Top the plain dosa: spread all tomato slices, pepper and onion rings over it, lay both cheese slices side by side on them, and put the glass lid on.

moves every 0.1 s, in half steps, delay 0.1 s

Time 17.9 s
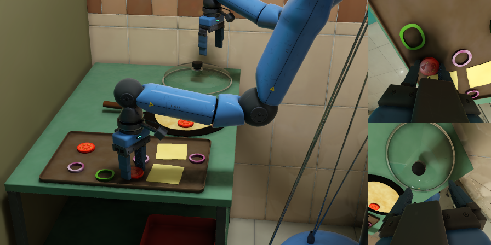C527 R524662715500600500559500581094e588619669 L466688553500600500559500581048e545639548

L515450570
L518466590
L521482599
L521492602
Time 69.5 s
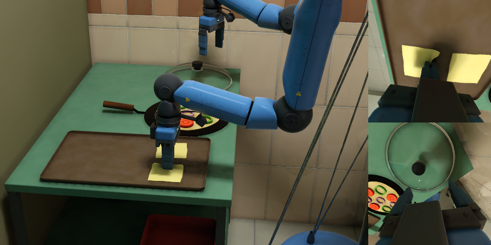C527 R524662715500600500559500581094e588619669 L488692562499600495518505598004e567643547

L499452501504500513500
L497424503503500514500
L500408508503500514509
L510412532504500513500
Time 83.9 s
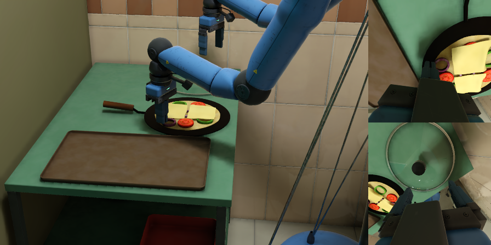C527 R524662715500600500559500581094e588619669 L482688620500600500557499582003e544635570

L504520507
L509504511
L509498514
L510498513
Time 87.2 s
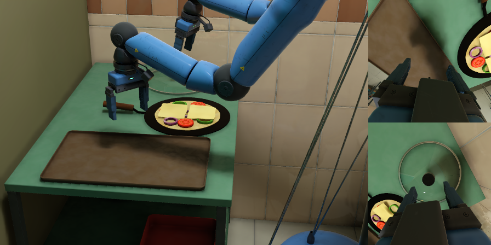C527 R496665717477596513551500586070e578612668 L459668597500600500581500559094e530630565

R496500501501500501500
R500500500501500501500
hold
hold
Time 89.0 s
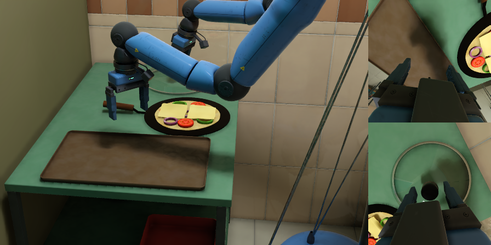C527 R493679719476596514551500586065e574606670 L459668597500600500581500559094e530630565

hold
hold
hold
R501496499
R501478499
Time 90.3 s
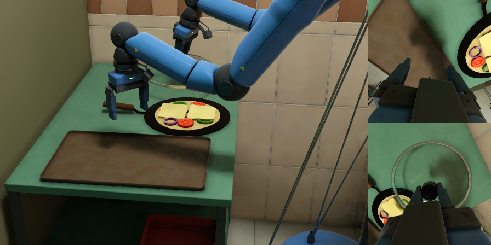C527 R496665699476596514551500586039e581620658 L459668597500600500581500559094e530630565

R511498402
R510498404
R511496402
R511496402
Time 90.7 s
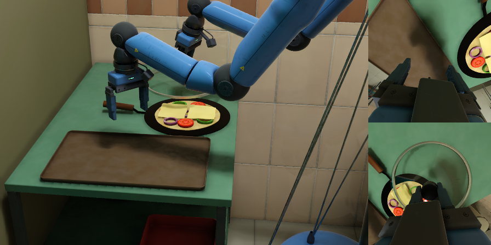C527 R498665678476596514551500586039e587626647 L459668597500600500581500559094e530630565

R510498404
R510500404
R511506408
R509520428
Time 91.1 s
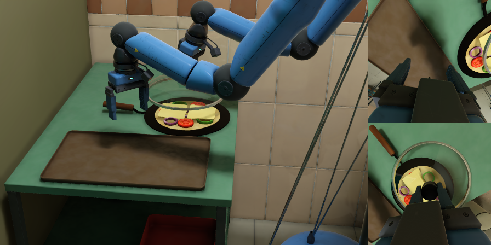C527 R500665653476596515551500586039e591631636 L459668597500600500581500559094e530630565

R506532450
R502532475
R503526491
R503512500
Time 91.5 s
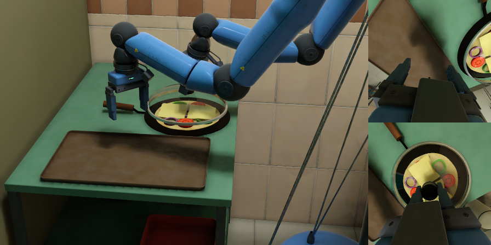C527 R501673644476596514551500586039e594632634 L459668597500600500581500559094e530630565

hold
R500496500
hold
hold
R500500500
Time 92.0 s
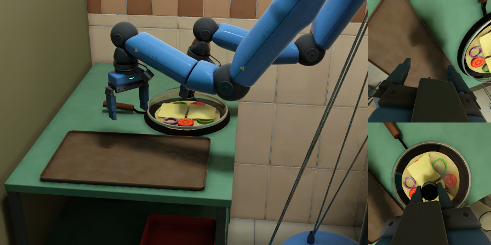C527 R502674644476596514551500586039e594632634 L459668597500600500581500559094e530630565

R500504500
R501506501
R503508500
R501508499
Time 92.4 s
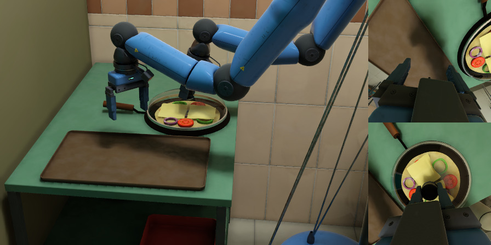C527 R501675644476596514551500586039e594633634 L459668597500600500581500559094e530630565

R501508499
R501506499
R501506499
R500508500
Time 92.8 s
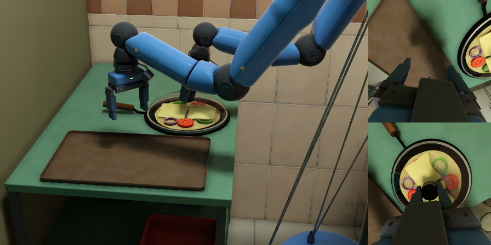C527 R502678644476596514551500586039e595633634 L459668597500600500581500559094e530630565

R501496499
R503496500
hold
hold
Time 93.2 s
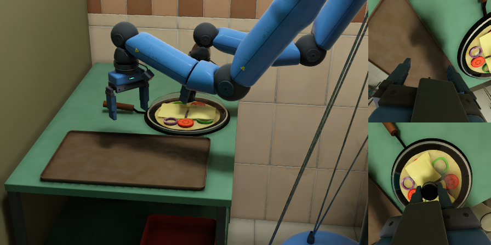C527 R502678644476596514551500586039e595633634 L459668597500600500581500559094e530630565

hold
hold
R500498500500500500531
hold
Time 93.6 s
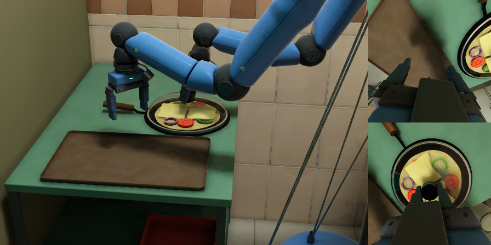C527 R502678644476596514551500586039e595633634 L459668597500600500581500559094e530630565

hold
hold
hold
hold
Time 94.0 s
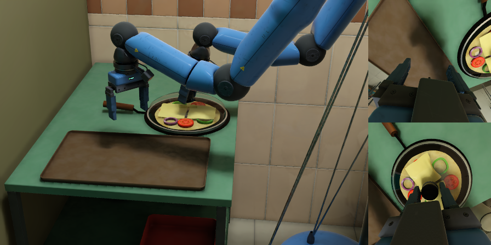C527 R501678644476596514551500586057e594633634 L459668597500600500581500559094e530630565

hold
hold
R500496500500500500506
R500478500
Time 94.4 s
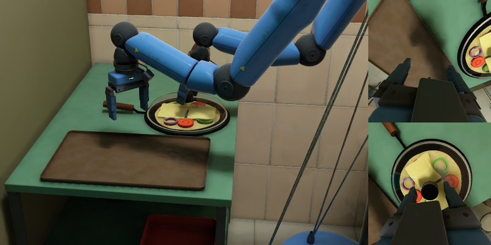C527 R501678644476596514551500586076e594633634 L459668597500600500581500559094e530630565

R503456500500500500513
R510436498
R521426498500500500505
R540426497
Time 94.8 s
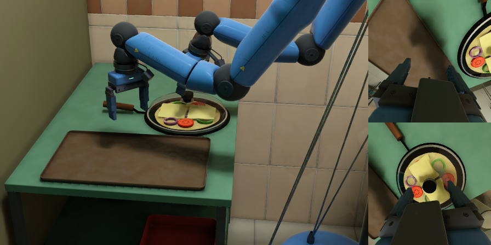C527 R504665644476596514551500586094e594632634 L459668597500600500581500559094e530630565

R552436495
R561452495
R559468496
R545480496500500500500
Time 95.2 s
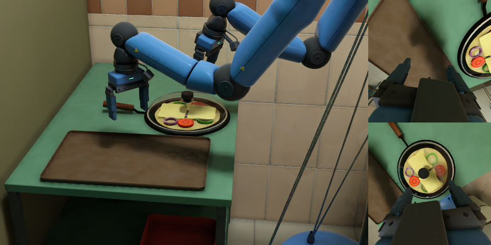C527 R515654643476596514551500586094e598635633 L459668597500600500581500559094e530630565

R531488497
R516496498500500500500
hold
hold
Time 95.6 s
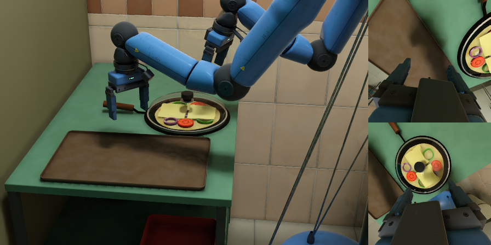C527 R520652643475596514551501586094e603637633 L459668597500600500581500559094e530630565

hold
hold
hold
hold
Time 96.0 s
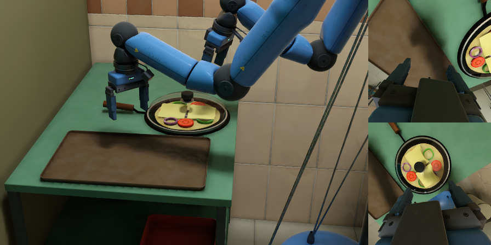C527 R520652643475596514551501586094e603637633 L459668597500600500581500559094e530630565

hold
hold
hold
hold
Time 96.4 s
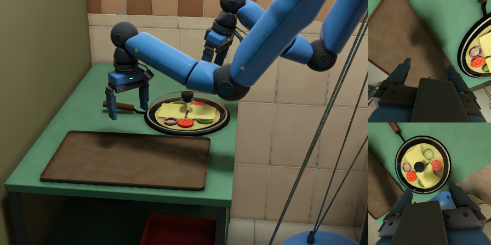C527 R520652643475596514551501586094e603637633 L459668597500600500581500559094e530630565

done
